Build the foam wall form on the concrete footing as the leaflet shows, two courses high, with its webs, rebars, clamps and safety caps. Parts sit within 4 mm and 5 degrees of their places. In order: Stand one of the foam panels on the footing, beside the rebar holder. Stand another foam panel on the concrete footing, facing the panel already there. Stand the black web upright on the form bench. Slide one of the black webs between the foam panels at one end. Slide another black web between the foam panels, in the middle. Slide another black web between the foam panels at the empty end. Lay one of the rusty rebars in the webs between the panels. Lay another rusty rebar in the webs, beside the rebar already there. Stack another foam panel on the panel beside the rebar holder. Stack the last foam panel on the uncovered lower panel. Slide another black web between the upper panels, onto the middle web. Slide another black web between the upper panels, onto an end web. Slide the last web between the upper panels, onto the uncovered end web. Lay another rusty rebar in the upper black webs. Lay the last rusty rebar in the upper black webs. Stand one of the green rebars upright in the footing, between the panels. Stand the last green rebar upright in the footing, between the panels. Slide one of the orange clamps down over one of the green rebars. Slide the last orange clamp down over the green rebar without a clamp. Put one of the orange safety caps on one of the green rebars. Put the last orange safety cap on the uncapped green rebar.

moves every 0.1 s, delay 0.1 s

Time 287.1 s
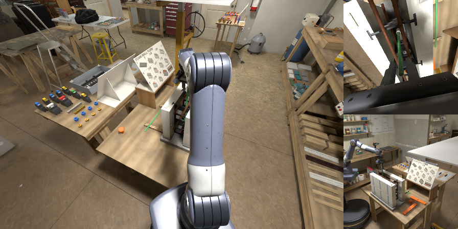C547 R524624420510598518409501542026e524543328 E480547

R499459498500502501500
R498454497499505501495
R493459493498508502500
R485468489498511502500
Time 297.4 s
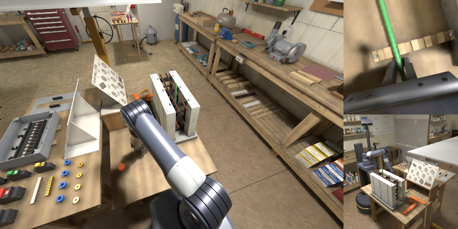C547 R453728381505593537593483532017e469593339 E480547

hold
R501500499500500500496
hold
hold
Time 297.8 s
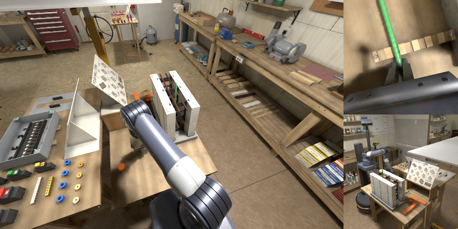C547 R453728381505592538593482532012e469593339 E480547

hold
R501499499500500500497
R501499500500500500497
R501499500500500500497
R501499500500501500497
R501499500500501500497
R501499500500500500505
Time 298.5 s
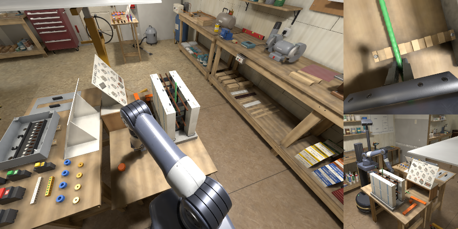C547 R453728381505593538593482532012e469593339 E480547

hold
R501498499
R501493499
R501486500
R500477502
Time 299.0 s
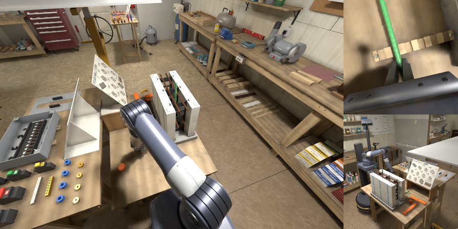C547 R453726381505593537593482532012e469591339 E480547

R500470503
R499461506
R498453509
R498450513
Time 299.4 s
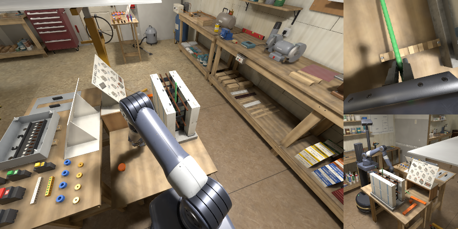C547 R452709384504593537593483533013e473578335 E480547

R497450516501502500505
R496450519501502500505
R495451521
R493453524
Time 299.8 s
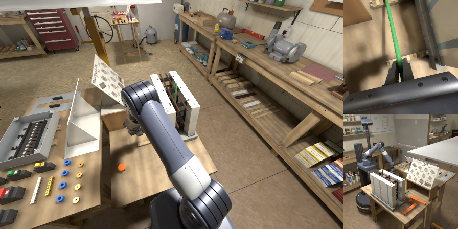C547 R449688392504593537593483532012e480565332 E480547

R492455526
R492456529501501500505
R491458531
R489461533501500500505
